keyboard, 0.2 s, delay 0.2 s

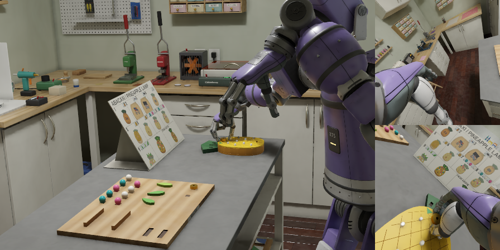R 122 658 2217, 0 100 1, -100 0 4, 30, tips 15 24 124, 24 69 125, 6 69 125, -10 40 66. L 118 288 1125, 0 100 0, 93 0 37, 96, tips 15 12 123, 21 -106 124, 4 -106 125, -13 -107 122. Base. Camera 1569, -1 26 97, 100 4 0

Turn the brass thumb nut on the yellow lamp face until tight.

R> e14 x11 thumb 0 -2 0 index 0 -2 0 middle 0 -2 0
